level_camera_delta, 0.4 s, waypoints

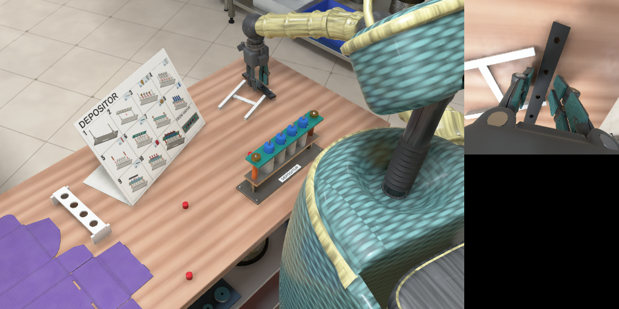R 116 1074 1423, 11 99 -4, 85 -7 52, 40. Base. Camera 1106, 1 72 69, 100 -2 0

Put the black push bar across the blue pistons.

R500503500500500500460 B500500500
